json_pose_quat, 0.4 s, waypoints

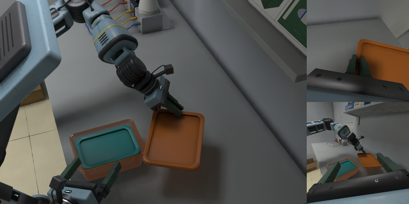R 425 -138 1065, 40 91 -7, 88 -36 32, 110. L 650 175 931, 70 -13 -70, -18 -98 0, 13. Camera 558 -712 1842, 1 71 -70, 100 -1 0
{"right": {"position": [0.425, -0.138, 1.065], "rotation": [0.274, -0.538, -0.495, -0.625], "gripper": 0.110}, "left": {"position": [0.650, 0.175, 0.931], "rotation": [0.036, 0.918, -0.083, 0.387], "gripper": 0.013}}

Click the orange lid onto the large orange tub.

{"left": {"position": [0.620, 0.179, 0.946], "rotation": [0.092, 0.895, -0.221, 0.378], "gripper": 0.000}}
